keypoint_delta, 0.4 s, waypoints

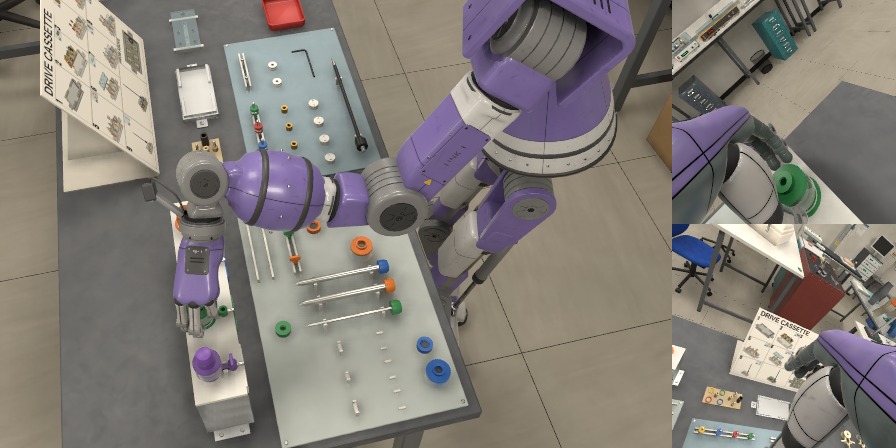R -59 661 953, 0 100 0, -99 0 11, 96, tips 15 -12 123, 21 106 124, 4 106 125, -13 107 122. L -212 984 526, -2 100 0, 6 0 100, 49, tips 15 -15 124, 24 -78 125, 6 -79 126, -10 -40 66. Base. Camera 1141, 0 82 57, 100 0 0

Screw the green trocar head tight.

R500500500500500500500500500 L498500504469500490537499504t500500500i500500500m500501500r500499499 B500500500
